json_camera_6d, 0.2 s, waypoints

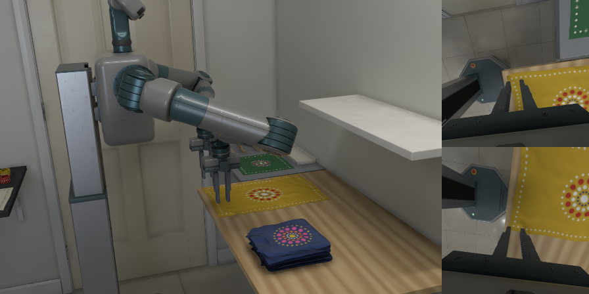R 7 189 1715, 5 95 30, 97 -12 23, 26. L -55 117 1952, 5 95 30, 96 -13 23, 24. Base. Camera 764, -5 -95 -30
{"right": {"position": [0.007, 0.189, 1.715], "rotation": [-0.257, -0.282, 0.924, 0.965, -0.120, 0.232], "gripper": 0.026}, "left": {"position": [-0.055, 0.117, 1.952], "rotation": [-0.257, -0.282, 0.924, 0.965, -0.126, 0.230], "gripper": 0.024}, "base": [0.000, 0.000, 0.000]}

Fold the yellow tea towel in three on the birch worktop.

{"right": {"position": [0.007, 0.196, 1.717], "rotation": [-0.257, -0.282, 0.924, 0.965, -0.119, 0.232], "gripper": 0.026}, "left": {"position": [-0.057, 0.124, 1.953], "rotation": [-0.257, -0.282, 0.924, 0.965, -0.126, 0.230], "gripper": 0.027}, "base": [0.000, 0.000, 0.000]}
